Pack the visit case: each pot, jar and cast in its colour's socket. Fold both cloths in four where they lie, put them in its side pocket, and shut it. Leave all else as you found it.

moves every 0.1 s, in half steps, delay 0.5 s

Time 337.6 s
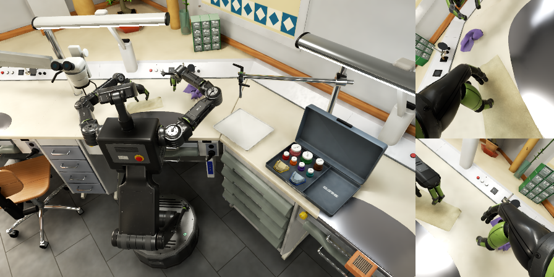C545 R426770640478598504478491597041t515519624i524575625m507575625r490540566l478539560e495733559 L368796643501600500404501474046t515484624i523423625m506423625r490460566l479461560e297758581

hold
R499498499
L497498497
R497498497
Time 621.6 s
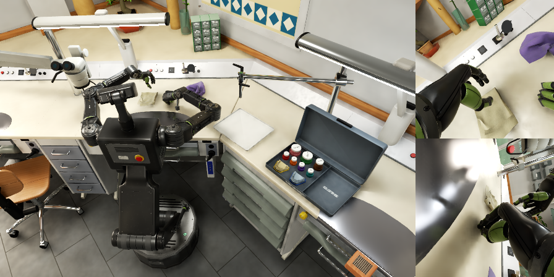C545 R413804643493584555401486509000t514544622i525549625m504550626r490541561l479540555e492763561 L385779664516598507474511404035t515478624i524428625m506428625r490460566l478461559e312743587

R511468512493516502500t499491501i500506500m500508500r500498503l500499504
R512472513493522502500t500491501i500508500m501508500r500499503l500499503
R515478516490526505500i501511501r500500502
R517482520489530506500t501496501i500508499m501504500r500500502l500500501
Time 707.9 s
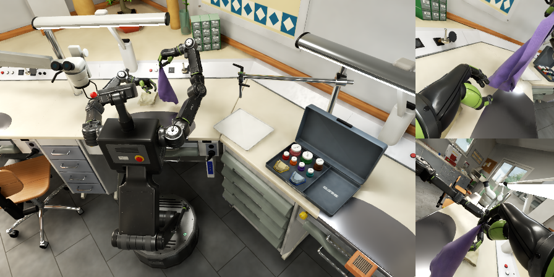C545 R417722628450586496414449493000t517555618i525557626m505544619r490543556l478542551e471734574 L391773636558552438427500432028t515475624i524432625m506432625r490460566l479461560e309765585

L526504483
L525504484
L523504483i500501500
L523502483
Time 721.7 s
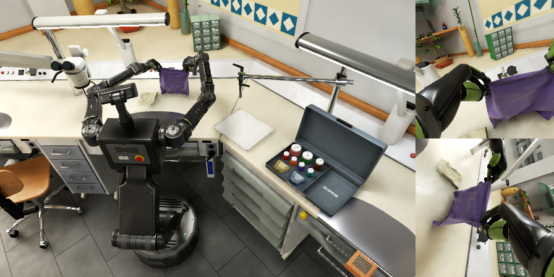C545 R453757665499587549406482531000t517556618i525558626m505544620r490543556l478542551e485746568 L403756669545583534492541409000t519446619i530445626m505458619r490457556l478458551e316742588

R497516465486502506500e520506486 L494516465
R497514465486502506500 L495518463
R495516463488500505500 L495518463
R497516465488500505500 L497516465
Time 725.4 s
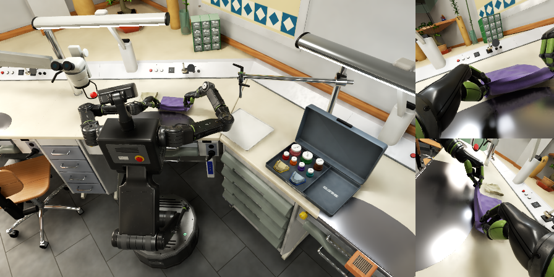C545 R449796615473595488415483550000t517556618i525558626m505544620r490543556l478542551e509767541 L399795618546583533492541409000t519446619i530445626m505458619r490457556l478458551e297767580

hold
R499498499499500501500
hold
hold
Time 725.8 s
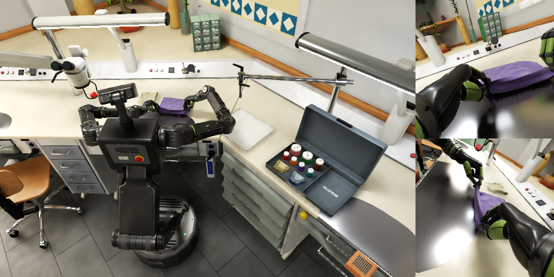C545 R448799610472595486416483551000t517556618i525558626m505544620r490543556l478542551e511767538 L398798614546583533492541409000t519446619i530445626m505458619r490457556l478458551e297769579

hold
hold
R497496497
R496496499 L496496499
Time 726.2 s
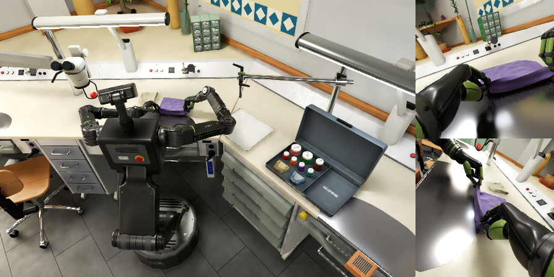C545 R448799610471595485416482551000t517556618i525558626m505544620r490543556l478542551e511768538 L398799613546583533492541409000t519446619i530445626m505458619r490457556l478458551e297769579

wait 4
R499490499501498499500 L499492501497500500500
R499484501504498496500 L500484506494502500500
R497476503508496494500 L501476511492504500500
R497470503508496494500 L499470516489506501500
R497464503509496492500 L499464516489506501500
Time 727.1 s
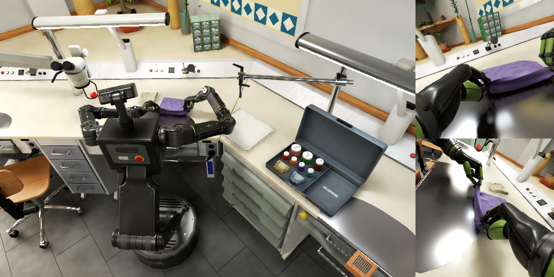C545 R448799610471595485416482551000t517556618i525558626m505544620r490543556l478542551e511768538 L398799614546583533492541409000t519446619i530445626m505458619r490457556l478458551e297769579

R499466504509494492500 L501466517489504501500
R499472510509494492500 L501472523486504501500e502462507
R501478517511496494500 L503478530485506502500
R504482520512494492500 L505480534485506502500
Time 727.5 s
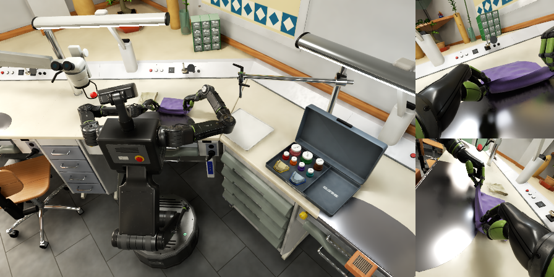C545 R448796611474596488414483548000t517556618i525558626m505544620r490543556l478542551e510766539 L398795615546584528490536407000t519446619i530445626m505458619r490457556l478458551e296764580

R503484521512494492500e494488513 L505482534485506502500
R501486520511494494500 L503484535486506501500
R503486521511496494500 L503484535486506501500
R503492521512496492500 L505490534485506502500
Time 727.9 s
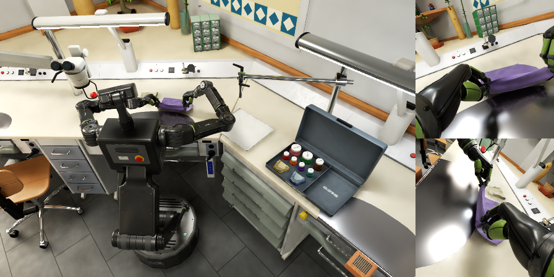C545 R448790613480598494411484544000t517556618i525558626m505544620r490543556l478542551e510764541 L399790620545587518486527405000t519446619i530445626m505458619r490457556l478458551e297757581

R503496524512494492500 L505494534485504502500
R503502524512494492500 L503500535486502501500
R501506525514494491500 L503506535487502502500i489518492
R501508525514494491500 L503508535486504504500
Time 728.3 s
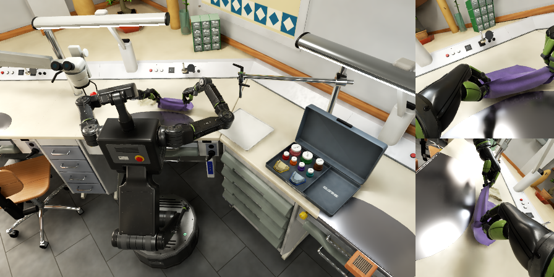C545 R449787618485599502409485539000t517556618i525558626m505544620r490543556l478542551e508762544 L400787628544590506481515403000t519446619i530445626m505458619r490457556l478458551e300752583

R504508525512494492500 L503508535486504504500
R504510522512496492500 L505510534487502502500t501481488i493522490
R501514523514496494500 L503512530487500502500m500505498e533498511
R503516521514496494500 L503516527487500502500
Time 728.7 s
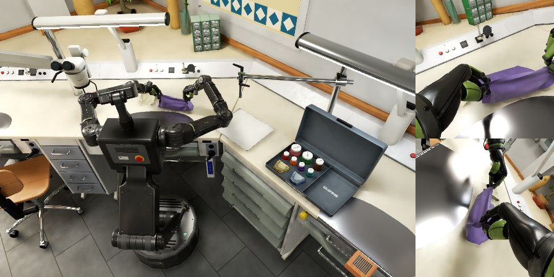C545 R451787624490599510407487534000t517556618i525558626m505544620r490543556l478542551e506762547 L402786635542590494478504402000t519446619i530445626m505458619r490457556l478458551e305751585

R503518521514498494500e495504506 L501518525490500502500
R503518521514498494500 L500520524490500502500
R501520520511498494500 L501518523490500502500
R501516514508500497500 L501514517493500502500
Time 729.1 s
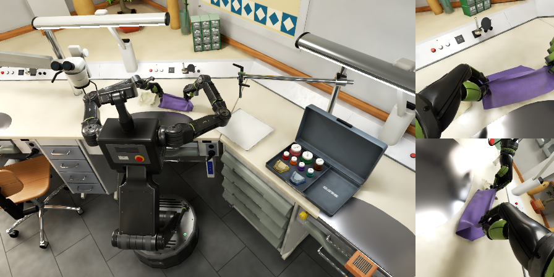C545 R452789630495598519405489529000t517556618i525558626m505544620r490543556l478542551e504763549 L403789643540590484476493403000t518445619i526443627m505458619r490457556l478458551e312751588

R499508507505500497500 L499506510496500502500
L497502503
hold
R499496499
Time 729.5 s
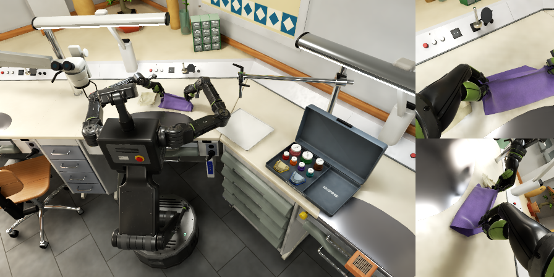C545 R453794636498596529404491526000t517556618i525558626m505544620r490543556l478542551e503765550 L404794648538589476476484404000t518445619i525443627m505458619r490457556l478458551e319752589

hold
hold
hold
R500504503 L499504504499500501500
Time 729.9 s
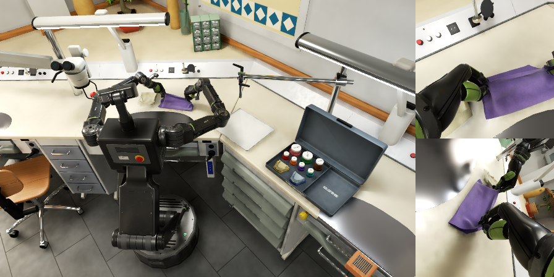C545 R453796638500595531404491526000t517556618i525558626m505544620r490543556l478542551e503765550 L404795650537589473476481405000t518445619i525443627m505458619r490457556l478458551e322753590

R500510508498500496500 L501512511496502504500
R501514514496500496500 L504516514496502504500
R501514514496498496500 L504516514497502506500
R501514511497498495500 L502516513497502506500
R499510510497500495500t502516490 L501514511497502506500i494521491m500504498
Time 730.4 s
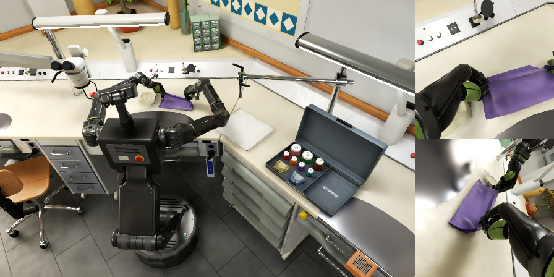C545 R453796638500595532404491526000t517556618i525558626m505544620r490543556l478542551e503765551 L404796651537589473476481405000t518445619i525443627m505458619r490457556l478458551e322753590

R500506506497500497500t501509495i495484493m500498499r500499502l500499501 L499508507500502503500t500489494i495517493m501500500r500501502l500501501
R500500503496500499500t499492503i497494497m501507503r500497504l500499503 L500502503503502503500t497506501i496508496m501490504r500502505l501502505
R500498500496500499500t498480506i499500499m501513505r500499506l501497506 L500498500506500503500t495518505i495499499m501485506r500504507
R499498499496500499500t498475507i499502499m502517506r500499504l501498507 L499496499506500503500t495521506m501483507r500502507l500501503
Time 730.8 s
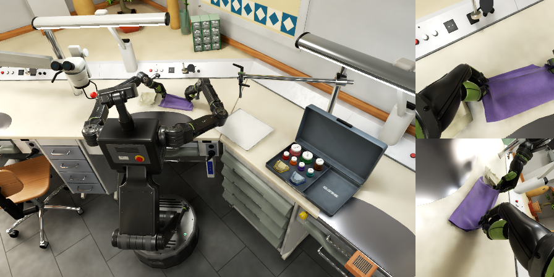C545 R453800641502596529403495525000t517556618i525558626m505544620r490543556l478542551e499766554 L405799654533590470476478406000t518445619i525443627m505458619r490457556l478458551e330754590

R501498499494500500500t497472507i499501499m502519506 L497496500504500501500t495525506i497498498m501480506l500500502
R500496500494500500500t496475504i499503500m502517504r500500502 L500498500504500501500t496517502i499496499m500487502r500499503
R500498500496500499500t499493500m500505500r500500502 L500500500504500501500t499506500i500495500m500495500r500500502l500500502
R499500499496500499500i500504500m499501499r500500502 L500498500506502503500t500502500i500495501m500498500
